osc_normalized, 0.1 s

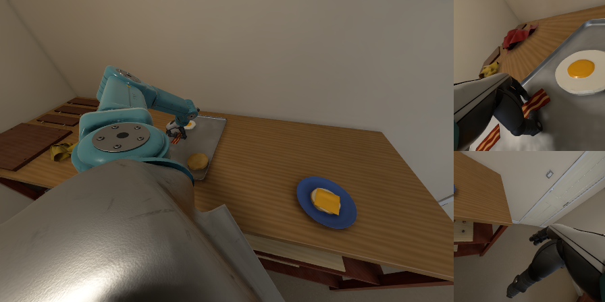R 414 -388 261, 0 0 -100, 100 0 0, 96, tips 15 -12 123, 21 106 124, 4 106 125. L 190 738 0, 0 0 -100, 72 -69 0, 15, tips 17 -24 106, 17 -66 108, 6 -44 74. Base. Head 59 46. Camera 98 69 540, 36 60 -72, 86 -52 0

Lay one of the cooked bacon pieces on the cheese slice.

[0.000, 0.000, 0.000, 0.000, 0.000, 0.000, -1.00, 0.000, 0.000, 0.000, 0.000, 0.000, 0.000, 0.000, 0.000, 0.000, 0.000, 0.000, 0.000, 0.000, 0.000, 0.000, 0.80, 0.001, -0.007, -0.001, 0.001, 0.008, 0.000, 0.000, 0.000, 0.000, 0.000, 0.000, 0.000, 0.000, 0.000]
